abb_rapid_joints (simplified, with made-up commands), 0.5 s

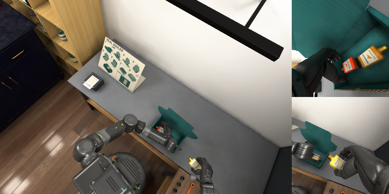R joints 42 62 -18 124 74 -80 42, 422 -248 330, 2 32 -95, 99 15 7, 43, tips 15 18 124, 21 77 125, 4 74 125, -12 71 122, -27 72 110. L joints 61 1 -84 71 21 -107 75, 497 34 76, -14 44 -89, -95 -32 -1, 60, tips 15 -9 124, 21 -84 125, 4 -85 125, -12 -85 121, -27 -87 109. Torso joints 364. Base. Camera 125 -14 1374, 33 24 -91, 73 -68 8
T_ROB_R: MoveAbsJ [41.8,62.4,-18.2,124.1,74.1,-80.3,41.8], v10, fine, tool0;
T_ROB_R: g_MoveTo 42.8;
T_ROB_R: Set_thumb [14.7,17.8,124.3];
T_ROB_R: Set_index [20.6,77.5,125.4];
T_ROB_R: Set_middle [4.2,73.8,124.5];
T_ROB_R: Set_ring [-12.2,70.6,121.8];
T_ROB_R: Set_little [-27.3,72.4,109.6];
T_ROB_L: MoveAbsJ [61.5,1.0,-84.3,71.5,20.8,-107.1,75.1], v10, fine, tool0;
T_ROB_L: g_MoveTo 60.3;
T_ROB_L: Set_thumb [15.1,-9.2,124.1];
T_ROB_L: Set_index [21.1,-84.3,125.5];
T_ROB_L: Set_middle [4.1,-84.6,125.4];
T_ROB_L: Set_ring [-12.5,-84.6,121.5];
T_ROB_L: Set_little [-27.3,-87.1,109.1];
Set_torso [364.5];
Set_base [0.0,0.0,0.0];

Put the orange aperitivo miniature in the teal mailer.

T_ROB_R: MoveAbsJ [41.3,59.1,-21.2,123.5,70.5,-79.1,41.2], v50, fine, tool0;
T_ROB_R: g_MoveTo 28.1;
T_ROB_R: Set_thumb [17.7,33.8,121.3];
T_ROB_R: Set_index [21.0,66.6,123.5];
T_ROB_R: Set_middle [3.9,69.1,123.0];
T_ROB_R: Set_ring [-12.2,71.1,121.7];
T_ROB_R: Set_little [-27.3,72.9,109.6];
T_ROB_L: MoveAbsJ [55.8,31.8,-70.8,110.1,24.2,-93.1,78.8], v400, fine, tool0;
T_ROB_L: g_MoveTo 60.9;
T_ROB_L: Set_thumb [15.1,-9.1,124.1];
T_ROB_L: Set_index [21.1,-84.4,125.5];
T_ROB_L: Set_ring [-12.4,-85.2,121.5];
Set_base [0.1,-0.1,0.0];
